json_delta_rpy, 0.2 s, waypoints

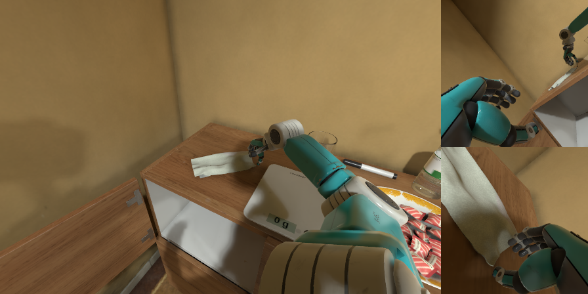R 238 -533 833, 8 -7 -99, 79 -61 10, 28, tips 10 12 82, 14 50 82, 3 50 83, -8 51 80, -18 51 72. L 290 -9 860, 8 -82 -56, -26 52 -81, 34, tips 10 -9 82, 14 -53 83, 2 -53 83, -8 -54 80, -18 -55 72. Head -60 33. Camera 97 -79 1179, 42 -73 -55, -87 -50 0

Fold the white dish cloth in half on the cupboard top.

{"right": {"position": {"x": 5.2, "y": -5.8, "z": 7.2}, "rotation": {"roll": 0.1, "pitch": 0.1, "yaw": -3.1}, "grip": 0.56, "thumb": {"thumb_x": 0.0, "thumb_y": -4.8, "thumb_z": 0.0}, "index": {"index_x": 0.0, "index_y": 4.2, "index_z": 0.0}, "middle": {"middle_x": 0.0, "middle_y": 4.6, "middle_z": 0.0}, "ring": {"ring_x": 0.0, "ring_y": 4.5, "ring_z": 0.0}, "little": {"little_x": -0.1, "little_y": 4.9, "little_z": 0.0}}, "left": {"position": {"x": 0.1, "y": -0.1, "z": 0.0}, "grip": 0.55, "thumb": {"thumb_x": 0.1, "thumb_y": 0.1, "thumb_z": 0.0}, "index": {"index_x": 0.0, "index_y": 0.4, "index_z": 0.0}, "middle": {"middle_x": 0.0, "middle_y": -0.2, "middle_z": 0.0}, "ring": {"ring_x": 0.0, "ring_y": 0.4, "ring_z": 0.0}, "little": {"little_x": 0.0, "little_y": 0.1, "little_z": 0.0}}}
